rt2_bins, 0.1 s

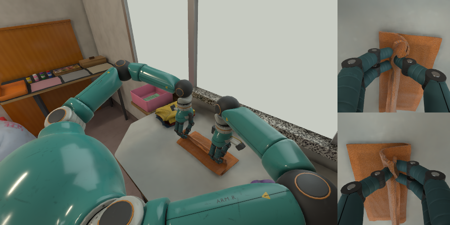R 516 -160 65, 0 1 -100, -100 1 0, 1, tips 0 -9 144, 12 8 145, -12 9 146. L 518 35 63, 0 0 -100, 100 0 0, 1, tips 0 9 144, 12 -9 146, -12 -10 145. Base. Camera 105 -405 598, 50 66 -56, 77 -64 -8

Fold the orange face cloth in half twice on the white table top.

0 131 128 127 128 128 128 255 128 128 128 128 128 128 128 128 128 130 129 127 128 128 128 255 128 128 128 128 128 128 128 128 128 128 128 128
